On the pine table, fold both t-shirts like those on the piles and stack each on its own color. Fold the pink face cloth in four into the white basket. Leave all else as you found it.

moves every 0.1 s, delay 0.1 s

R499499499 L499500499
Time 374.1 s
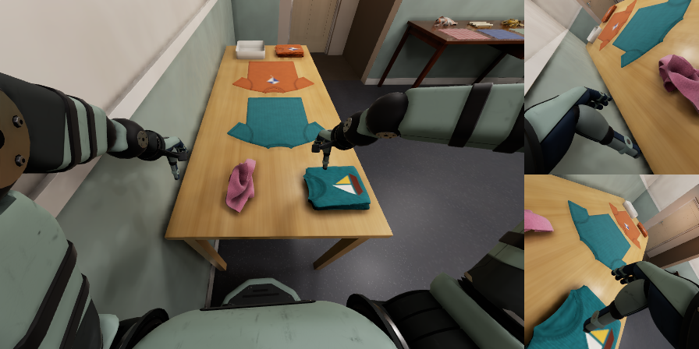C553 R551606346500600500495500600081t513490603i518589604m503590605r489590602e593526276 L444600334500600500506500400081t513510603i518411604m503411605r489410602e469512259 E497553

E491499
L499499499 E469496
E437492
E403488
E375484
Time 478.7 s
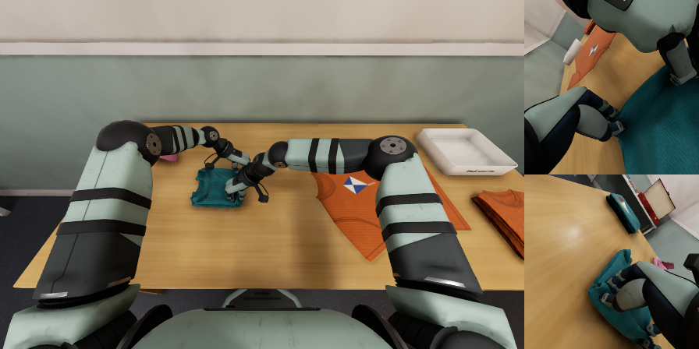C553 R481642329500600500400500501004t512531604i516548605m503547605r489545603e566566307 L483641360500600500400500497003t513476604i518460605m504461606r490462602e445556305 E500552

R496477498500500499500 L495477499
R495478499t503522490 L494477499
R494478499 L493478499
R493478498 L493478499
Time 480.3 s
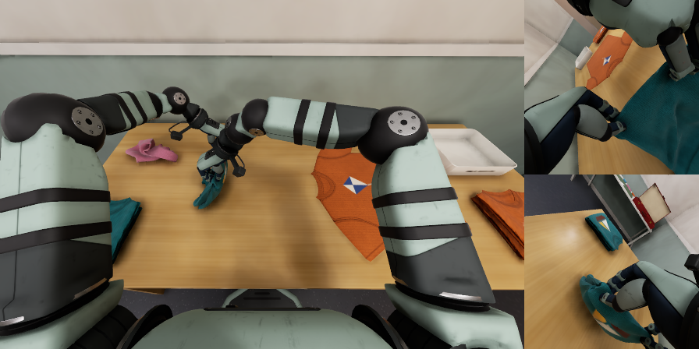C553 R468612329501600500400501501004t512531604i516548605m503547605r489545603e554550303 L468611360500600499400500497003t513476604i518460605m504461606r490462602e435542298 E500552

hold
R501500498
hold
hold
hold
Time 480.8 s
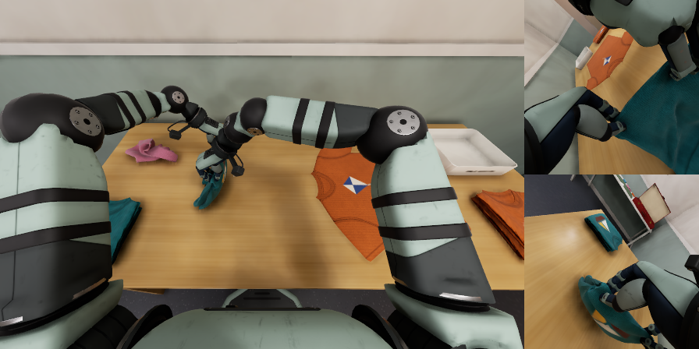C553 R467612329501600500400501501004t512531604i516548605m503547605r489545603e554550303 L468611360500600499400500497003t513476604i518460605m504461606r490462602e434543298 E500552

L502499498
R502500498
hold
hold
hold
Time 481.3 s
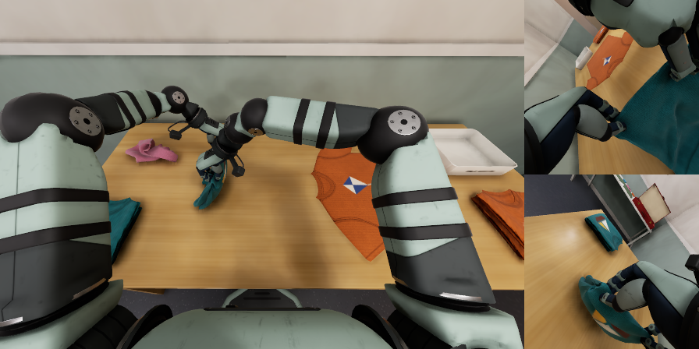C553 R468612329501600500400501501004t512531604i516548605m503547605r489545603e554550304 L468611360500600499400500497003t513476604i518460605m504461606r490462602e435542298 E500552

R501497499 L501498499
R501493499e499497501 L501493499e499499502
R501486499e499490501 L501487499e499491502
R501480498e499482501 L501480498e499484502
R501475498e499478500 L501475498e499482502
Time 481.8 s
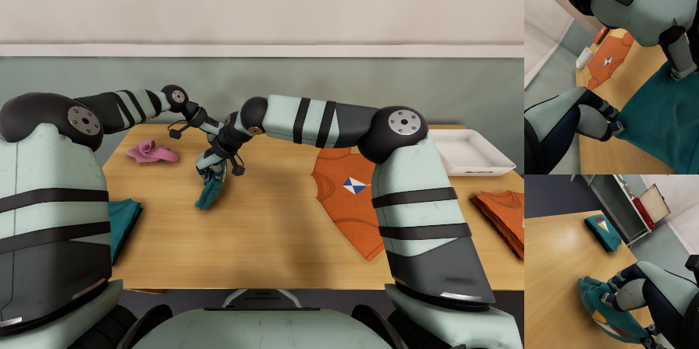C553 R468611329501600500400501501004t512531604i516548605m503547605r489545603e555549303 L468611360500600499400500497003t513476604i518460605m504461606r490462602e434541298 E500552

R501472498e499476499 L501471498e499481501
R501476499e498479500 L501475499e499483502
R501479499e499480501 L501479499e499484503
R501479499e499480501 L501480499e500483503
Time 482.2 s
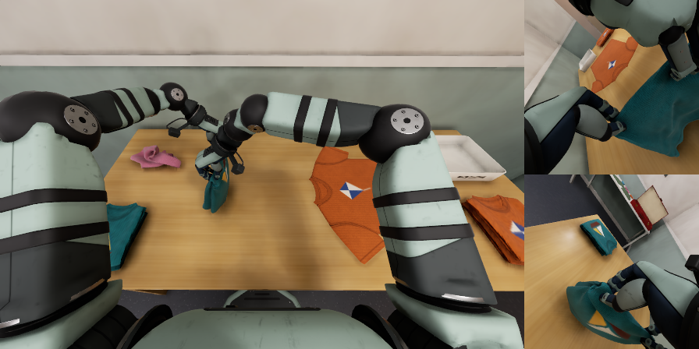C553 R468610329501600500400501501004t512531604i516548605m503547605r489545603e554548303 L468609361500600499400500497003t513476604i518460605m504461606r490462602e434541298 E500552

R501476499e499479500 L501477498e500482502
R501478498e499480500 L501478498e500483502
R501479498e499481500 L501478498e499484502
R501481498e499482501 L501480498e499485503
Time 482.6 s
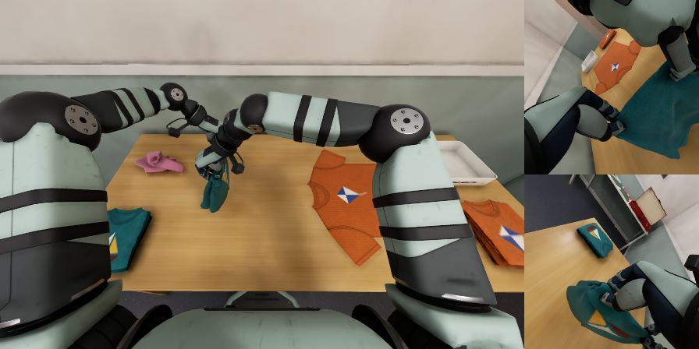C553 R468610329501600500400501501004t512531604i516548605m503547605r489545603e554548303 L468609360500600499400500497003t513476604i518460605m504461606r490462602e434541297 E500552

R501481499e499482501 L501481499e500485503
R501479499e499480501 L501480499e500483503
R501477499e499479501 L501477499e499482502
R501478498e499480501 L501478498e499482502
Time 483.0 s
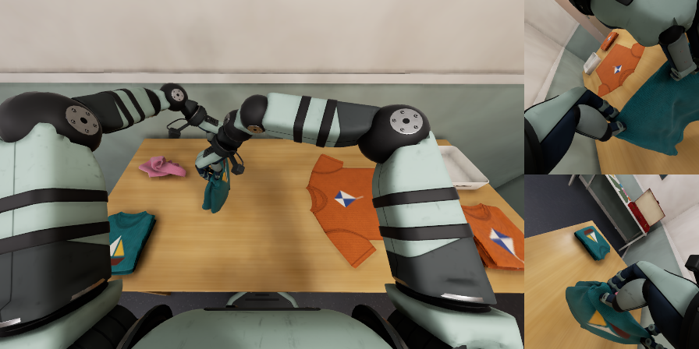C553 R468610329501600500400501501004t512531604i516548605m503547605r489545603e554548303 L468610360500600499400500497003t513476604i518460605m504461606r490462602e434541297 E500552

R501482498e499482502 L501482498e500484503
R501489498e499488502 L501489498e501490504
hold
hold
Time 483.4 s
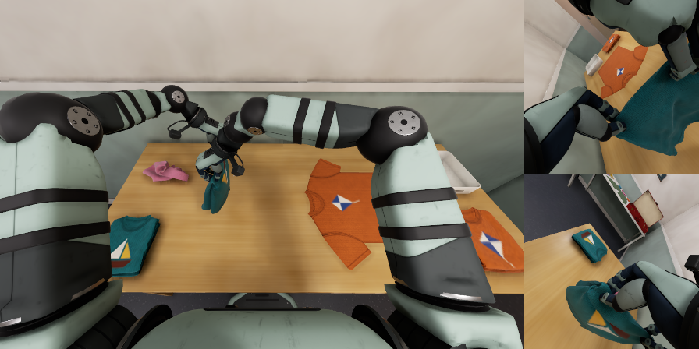C553 R467612329501600500400501501004t512531604i516548605m503547605r489545603e554551304 L468611360500600499400500497003t513476604i518460605m504461606r490462602e435543298 E500552

L501498499
hold
hold
hold
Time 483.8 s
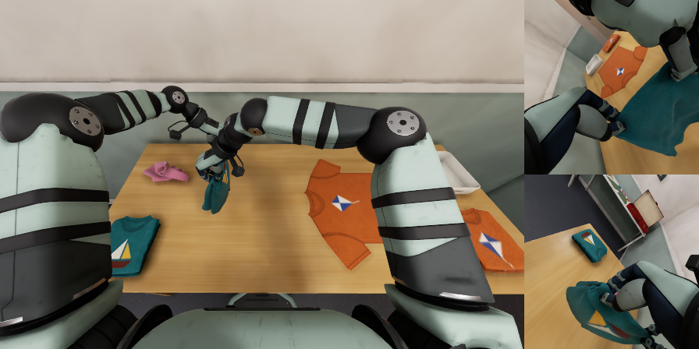C553 R467612329501600500400501501004t512531604i516548605m503547605r489545603e554551303 L468611360500600499400500497003t513476604i518460605m504461606r490462602e435542298 E500552

hold
hold
hold
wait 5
B500502502
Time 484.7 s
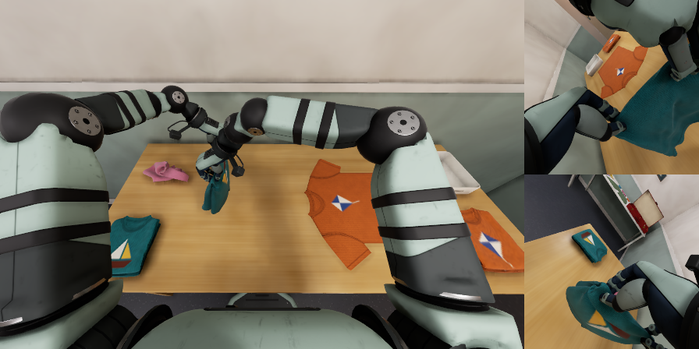C553 R467612329501600500400501501004t512531604i516548605m503547605r489545603e554551303 L468611360500600499400500497003t513476604i518460605m504461606r490462602e435542298 E500552

B501508508
B501517517
B502527527
Rt503522491 B502537536
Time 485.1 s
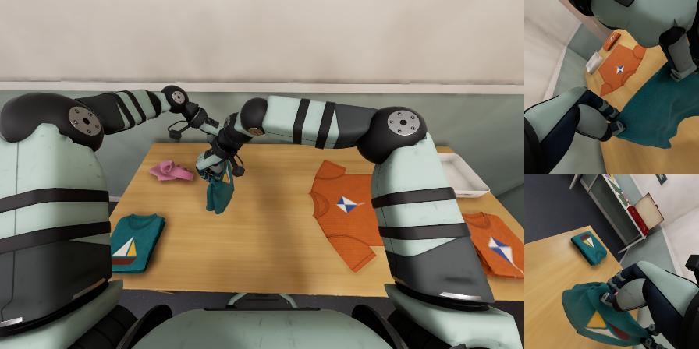C553 R467612329500600500400500501004t512531604i516548605m503547605r489545603e552551304 L468611360500600499400500497003t513476604i518460605m504461606r490462602e432542298 E500552

B502545544
B502552551
R500498498500500500500i501487495r501497499 Lt503474491 B502558557
B502560559
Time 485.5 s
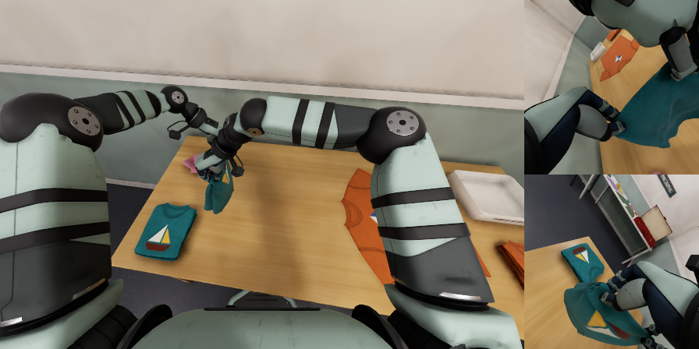C553 R467612328501600500400501501004t513531604i517549605m503547605r489545603e554551303 L468611360500600499400500497003t512476605i518460605m504461606r490462602e434542297 E500552

Rt502522490i500487495 B501562561
B501561561
Lt503474490 B501560560
B502557557
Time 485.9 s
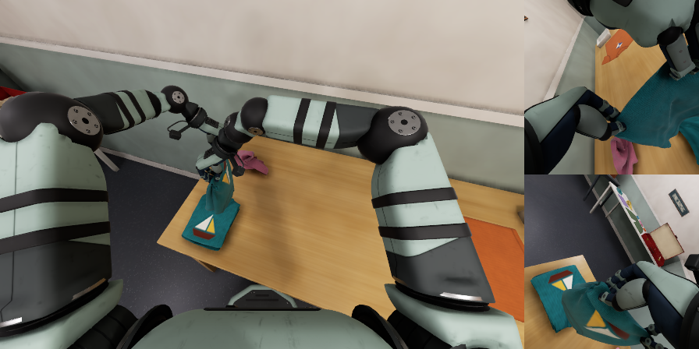C553 R468612328501600500400501501004t514531604i518549605m503547605r490544603e555550303 L468611360501600499400501497003t512476605i518460605m504460606r490462602e435542297 E500552

B502553552
R503499498 B502547546
B502538538
B502529529
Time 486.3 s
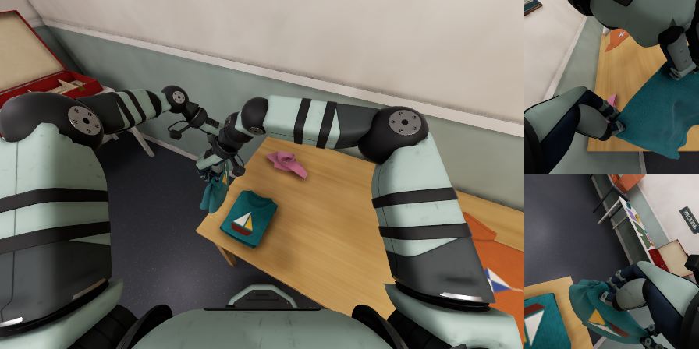C553 R469612328501600500400501501004t514531604i518549605m503547605r490544603e559550302 L469611360501600499400501497003t511475605i518460605m504460606r490462602e439542298 E500552

B501520520
B500510510
hold
hold
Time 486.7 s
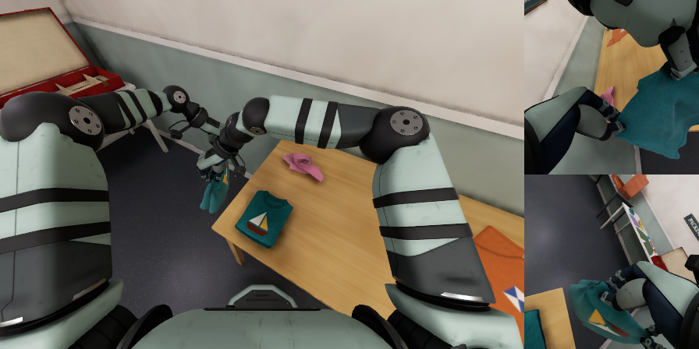C553 R469612329501600500400501501004t515531604i518549605m503547605r490544603e557550304 L469611360501600499400501497003t511475605i518460605m504460606r490462602e436542298 E500552

hold
L499500499
hold
hold
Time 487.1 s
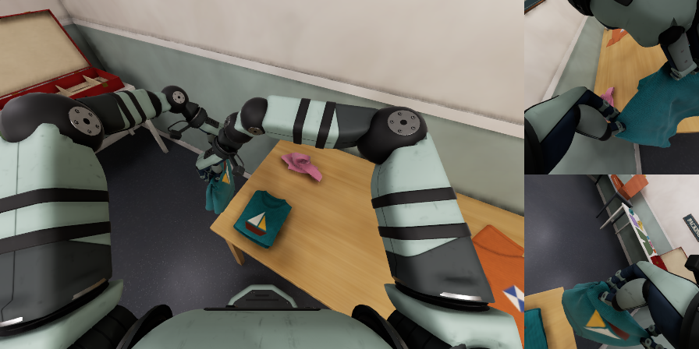C553 R468612329501600500400501501004t515531604i518549605m503547605r490544603e555551303 L468611360500600499400500497003t511475605i518460605m504460606r490462602e435542298 E500552

hold
hold
hold
hold
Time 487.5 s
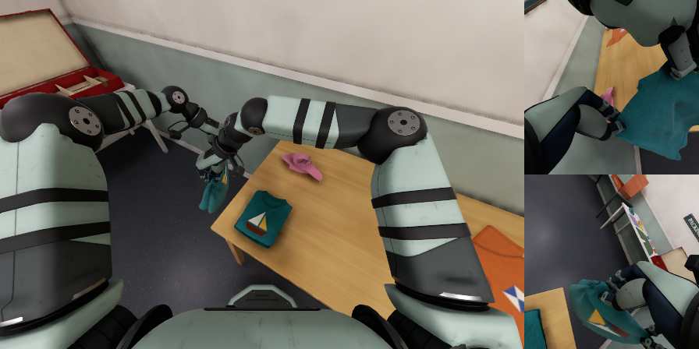C553 R468612329501600500400501501004t515531604i518549605m503547605r490544603e554551304 L468611360500600499400500497003t511475605i518460605m504460606r490462602e434542298 E500552

hold
hold
hold
hold
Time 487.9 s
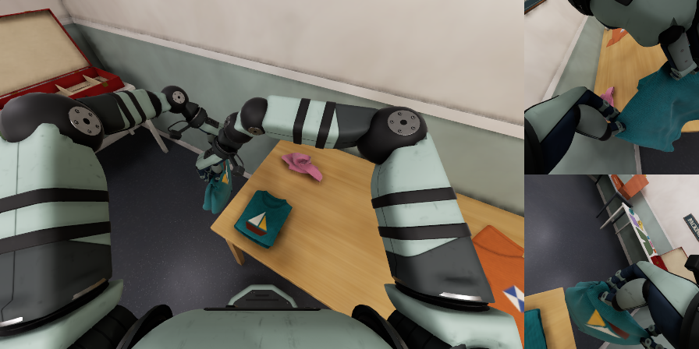C553 R468612329501600500400501501004t515531604i518549605m503547605r490544603e555551303 L468611360500600499400500497003t511475605i518460605m504460606r490462602e435542298 E500552

hold
hold
hold
hold
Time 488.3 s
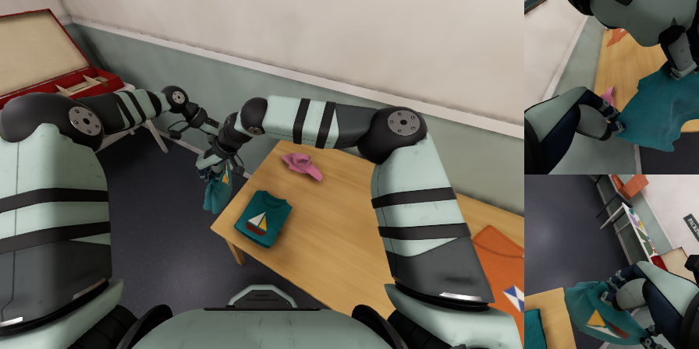C553 R467612329501600500400501501004t515531604i518549605m503547605r490544603e554551303 L468611360500600499400500497003t511475605i518460605m504460606r490462602e435542298 E500552

hold
hold
hold
hold
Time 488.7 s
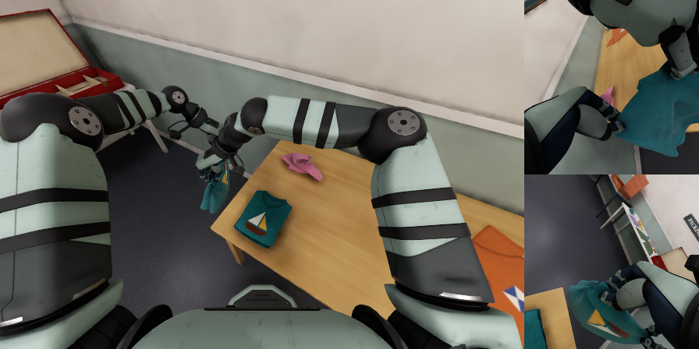C553 R467612329501600500400501501004t515531604i518549605m503547605r490544603e555551303 L468611360500600499400500497003t511475605i518460605m504460606r490462602e435542298 E500552

hold
hold
hold
hold
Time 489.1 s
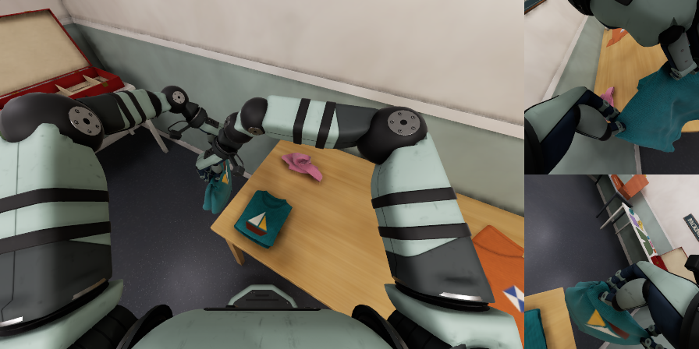C553 R468612329501600500400501501004t515531604i518549605m503547605r490544603e555551303 L468611360500600499400500497003t511475605i518460605m504460606r490462602e435542298 E500552

hold
hold
R505499499500498500500 L502499498500498500500
R510499500500496500500 L504500499500496500500
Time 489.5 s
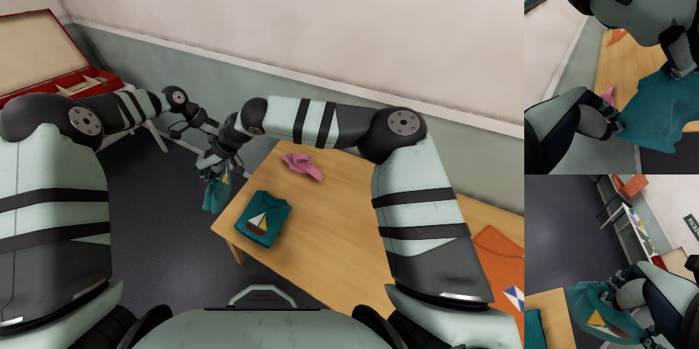C553 R469612329501600500400501499004t515531604i518549605m503547605r490544603e555550303 L469611360501600499400501495003t511475605i518460605m504460606r490462602e435542298 E500552

R516499501500494500500 L508500499501494500500
R521500501501492500500 L511500499501492500500
R524500502501490500500 L511499500501490500500
R525500502500488499500 L511499500500489499500
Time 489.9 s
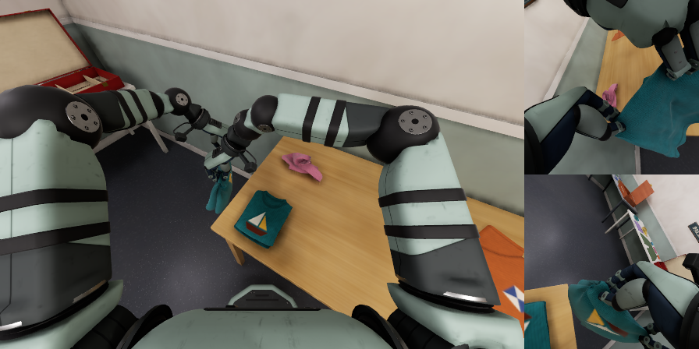C553 R475612330501600500401501489004t515532604i518549605m503547605r490544603e560550303 L472611361501600500401501485003t511475605i518460605m504460606r490462602e437538296 E500552

R523499503500488499500 L511500500500489499500
R523500504500489498500 L510500500500488499500
R524500504500489498500 L510500500501488499500
R525500504501488499500 L512499500501488499500
